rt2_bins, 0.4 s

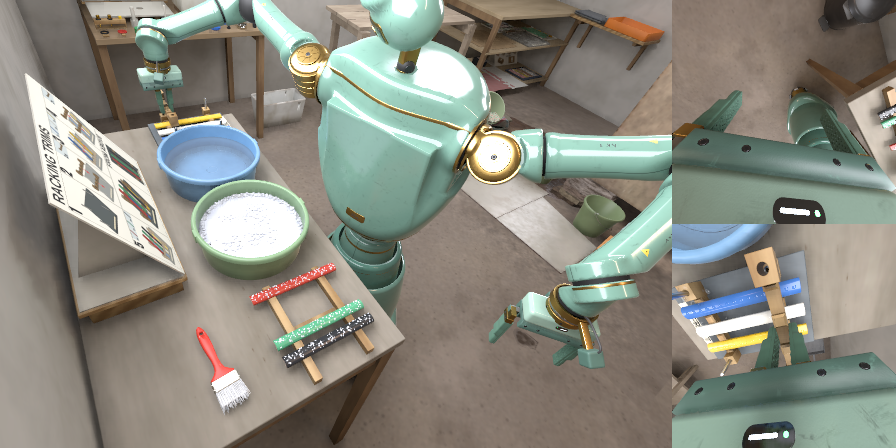R 237 -677 890, 1 1 -100, 94 -35 0, 15. L 299 470 936, 1 0 -100, 34 -94 0, 110. Base. Camera 817 303 1520, -62 -34 -70, -59 79 15

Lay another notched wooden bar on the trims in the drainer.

0 127 128 101 127 129 128 255 128 128 128 128 128 128 0 128 128 128
